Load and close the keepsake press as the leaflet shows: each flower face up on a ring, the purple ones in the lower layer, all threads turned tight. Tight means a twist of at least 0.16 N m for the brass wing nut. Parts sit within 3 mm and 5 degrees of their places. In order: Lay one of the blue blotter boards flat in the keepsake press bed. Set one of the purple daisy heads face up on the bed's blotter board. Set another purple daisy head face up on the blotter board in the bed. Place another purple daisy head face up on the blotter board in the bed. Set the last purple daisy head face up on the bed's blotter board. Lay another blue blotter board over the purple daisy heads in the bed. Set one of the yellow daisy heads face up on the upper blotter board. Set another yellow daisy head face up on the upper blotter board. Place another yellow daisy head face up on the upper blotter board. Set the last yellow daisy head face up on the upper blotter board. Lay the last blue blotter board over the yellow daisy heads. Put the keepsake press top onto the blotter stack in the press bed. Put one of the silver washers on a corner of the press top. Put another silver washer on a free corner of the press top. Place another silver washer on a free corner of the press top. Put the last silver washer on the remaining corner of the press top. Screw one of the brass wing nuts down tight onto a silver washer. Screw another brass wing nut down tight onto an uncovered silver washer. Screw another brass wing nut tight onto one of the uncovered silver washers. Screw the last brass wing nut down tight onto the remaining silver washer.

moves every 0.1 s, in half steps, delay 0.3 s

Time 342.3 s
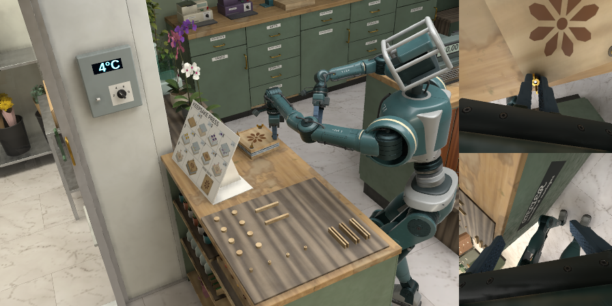C532 R581769718483582445530557576110e665718761 L530776707500600501518499598012e560728639

L500500500500560500500
L500500500500520500500
hold
hold
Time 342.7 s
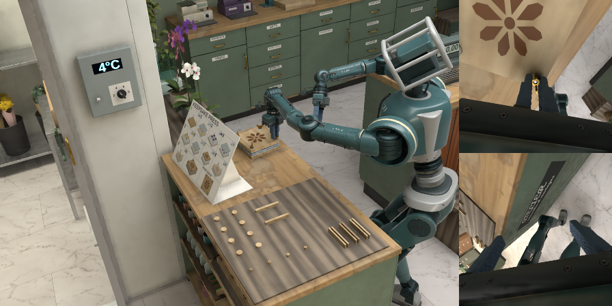C532 R581769718483582445530557576110e665718761 L530776708500600500580499560012e560726639

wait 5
L500502500500488500531
L500502500500474500500
L500500500500452500500
L500500500500430500500
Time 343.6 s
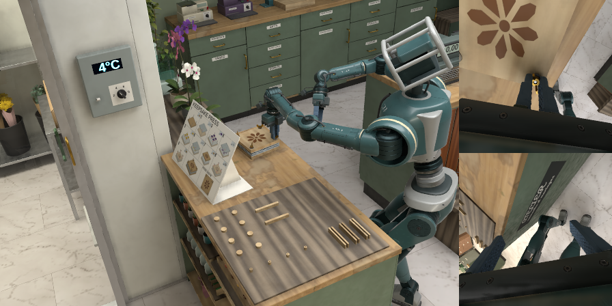C532 R581769718483582445530557576110e665718761 L530776708500600500582499557012e560726639

L500500500500412500500
L500500500500398500500
L500500500500394500500
L500500500500392500500
